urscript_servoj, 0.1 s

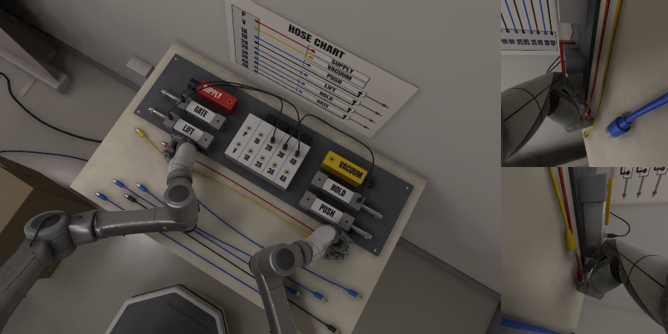R joints 30 26 -44 88 -23 -91 27, 676 -309 14, 5 -78 -63, 100 2 5, 4, tips 16 36 134, 17 66 135, 7 47 80, -11 44 71. L joints 35 24 -52 87 -20 -95 32, 679 255 14, 7 78 -63, -100 4 -5, 8, tips 15 -32 135, 17 -67 136, 7 -47 80, -11 -43 71. Torso joints 791. Base. Camera 529 -104 1087, 20 12 -97, 51 -86 0
servoj([0.5243, 0.4508, -0.7737, 1.5439, -0.4033, -1.5900, 0.4745]) # right
rq_move(244) # right
set_thumb([0.016, 0.036, 0.134]) # right
set_index([0.017, 0.066, 0.135]) # right
set_middle([0.007, 0.047, 0.080]) # right
set_ring([-0.011, 0.044, 0.071]) # right
servoj([0.6097, 0.4243, -0.9096, 1.5222, -0.3442, -1.6639, 0.5579]) # left
rq_move(235) # left
set_thumb([0.015, -0.032, 0.135]) # left
set_index([0.017, -0.067, 0.136]) # left
set_middle([0.007, -0.047, 0.080]) # left
set_ring([-0.011, -0.043, 0.071]) # left
set_torso([0.791])
set_base([0.000, 0.000, 0.0000])

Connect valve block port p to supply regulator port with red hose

servoj([0.5321, 0.4380, -0.7697, 1.5247, -0.3961, -1.6073, 0.4768]) # right
rq_move(238) # right
set_thumb([0.016, 0.033, 0.135]) # right
set_middle([0.006, 0.047, 0.080]) # right
servoj([0.6095, 0.4174, -0.9034, 1.5074, -0.3375, -1.6759, 0.5618]) # left
rq_move(230) # left
set_thumb([0.015, -0.031, 0.135]) # left
set_index([0.016, -0.067, 0.136]) # left
set_middle([0.007, -0.047, 0.081]) # left
set_ring([-0.011, -0.043, 0.072]) # left
